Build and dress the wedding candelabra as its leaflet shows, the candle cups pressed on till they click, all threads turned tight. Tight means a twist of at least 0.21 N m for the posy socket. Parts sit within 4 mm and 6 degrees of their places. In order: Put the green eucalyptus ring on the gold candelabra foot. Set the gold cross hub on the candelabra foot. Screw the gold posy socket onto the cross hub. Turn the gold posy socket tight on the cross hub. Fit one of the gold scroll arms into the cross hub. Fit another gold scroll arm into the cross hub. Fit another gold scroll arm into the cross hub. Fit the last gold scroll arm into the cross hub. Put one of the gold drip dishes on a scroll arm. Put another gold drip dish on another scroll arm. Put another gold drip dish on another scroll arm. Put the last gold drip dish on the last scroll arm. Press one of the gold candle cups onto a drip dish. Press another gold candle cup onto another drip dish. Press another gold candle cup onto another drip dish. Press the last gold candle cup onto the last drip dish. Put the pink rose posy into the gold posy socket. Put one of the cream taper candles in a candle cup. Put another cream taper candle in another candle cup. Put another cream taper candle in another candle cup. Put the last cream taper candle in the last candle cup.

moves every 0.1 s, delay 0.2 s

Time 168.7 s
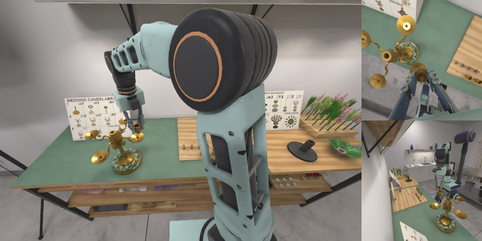C540 R453595356496600502576502565030e514509290

R495507491
R495510492499500499500
R497511495
R499512498
R500510500
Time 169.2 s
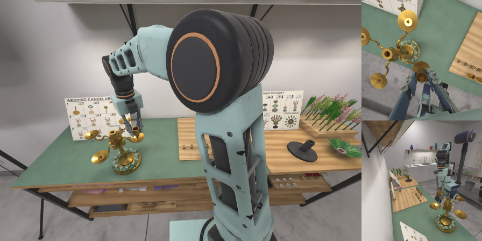C540 R451600353497600501576502565030e513510291

R500506500
R500502500
hold
hold
R500503500
R500506500
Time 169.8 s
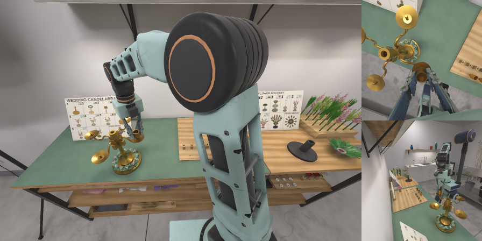C540 R451602353497600500576502565030e513510291

R499509500
R499512500
R498513500e495502500
R498513500
hold
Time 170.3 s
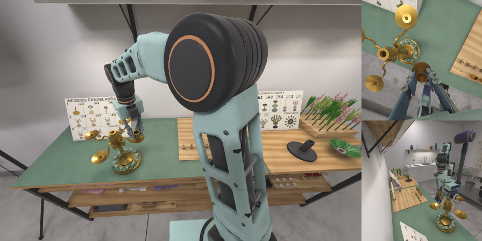C540 R451603353496600501576502565030e512510291

hold
R498507500
R498502500
R497499500499500498500
R497497500499500497500
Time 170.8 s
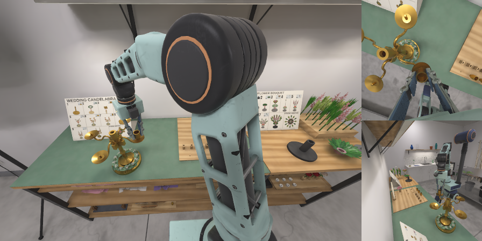C540 R451603353497600501576502565030e512510291

R497498500
R498499500500499499500
hold
R499500499500500500500
hold
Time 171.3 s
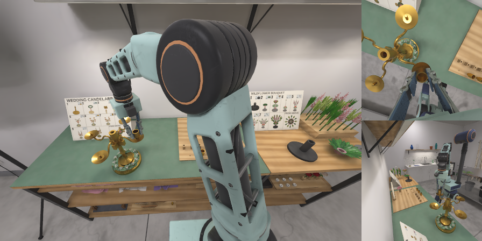C540 R451602353500600500576499565030e510511292

hold
R499500500500500500518
hold
hold
hold
hold
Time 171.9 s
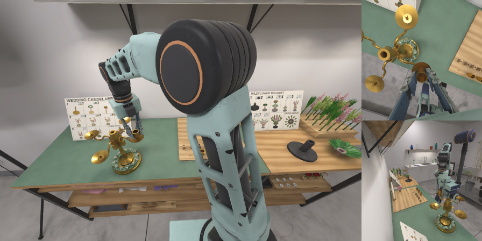C540 R450602353501600501576499565030e510511292

hold
hold
hold
R500499500
R500491500
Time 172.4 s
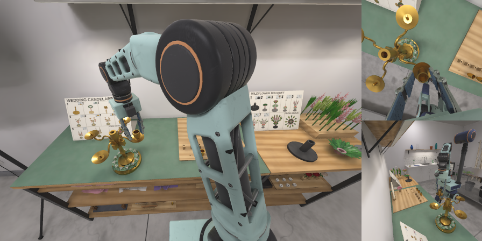C540 R450602353500600500576500565048e510511292

R501481500
R505470502500501500500
R511464506500504500500
R525479513500510500500
R538500519499516500500
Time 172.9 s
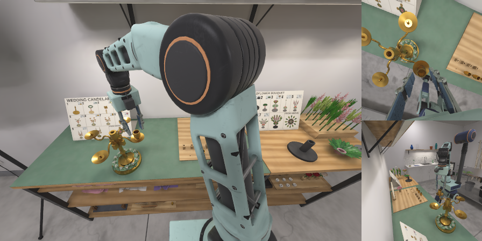C540 R454588355500600501579499561048e512510290

R544517521499518500500
R543525519500517500500
R542530516500517500500
R541530513500517500500
R541531511500516499500
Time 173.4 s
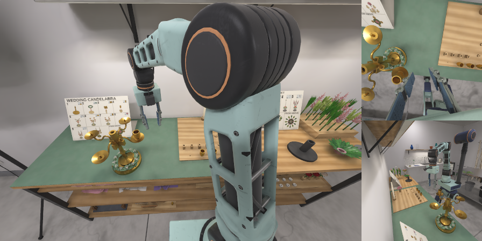C540 R477600364500600500595501533048e518508290

R542532509501516499500
R543533508501516500500
R543532506500516500500
R542531504500516500500
R541531502500516499500
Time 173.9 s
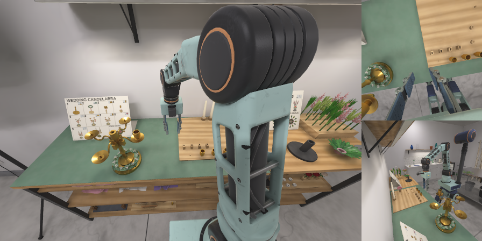C540 R500617369500600500600500502048e522508293

R542531500500516499500
R543532498500516500500
R543531497501516500500
R543531495501516499500
R539528494500515499500
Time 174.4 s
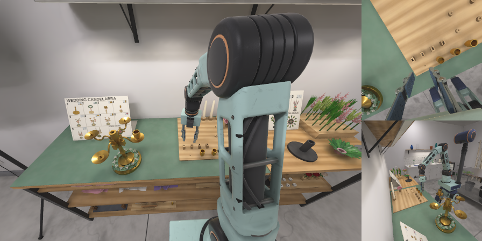C540 R521633368500600500597500475048e526510298

R534524494500513500500
R524518495500509500500
R515511496500505500500
R509506498500503499500
R505503499
